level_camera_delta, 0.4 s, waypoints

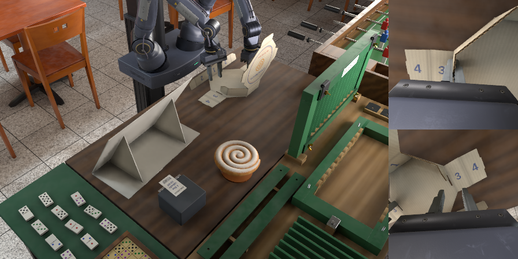R 95 951 1393, 12 99 -10, -89 6 -45, 38. L 281 1031 1551, 7 100 -6, -65 0 -76, 2. Base. Camera 1046, 0 68 74, 100 0 0

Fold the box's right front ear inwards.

R427500533506584479500 L498509500500500500498 B500500500
